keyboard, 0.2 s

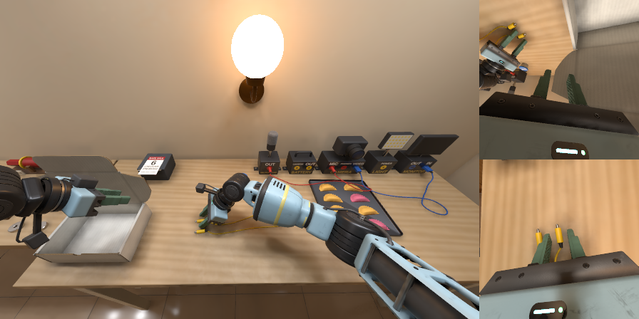R -133 546 292, -60 79 -8, -13 0 99, 32. L -330 367 262, 30 79 54, -88 1 48, 32. Base. Head 0 41. Camera 1382, 0 66 75, 100 0 0

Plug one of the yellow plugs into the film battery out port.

R> x32
